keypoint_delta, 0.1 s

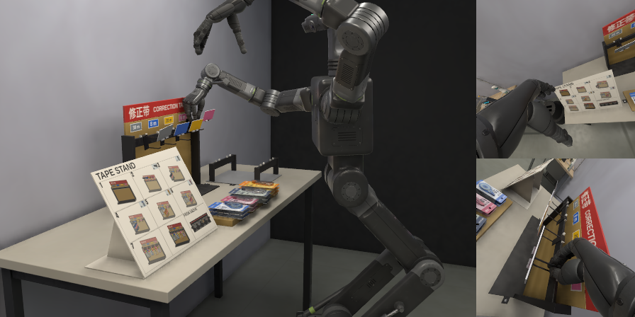R -181 253 2099, -8 100 6, -57 0 -82, 0, tips 15 43 123, 24 49 125, 6 49 125, -10 43 56, -22 42 51. L -44 -25 1375, 0 100 0, 100 0 -4, 96, tips 15 12 123, 21 -106 124, 4 -106 125, -13 -107 122, -28 -104 102. Base. Camera 542, 0 19 98, 100 1 0

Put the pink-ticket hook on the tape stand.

R500513501500501499500501499t502511495i498495498m500494497r500500500l501499500 L500500500 B500500500
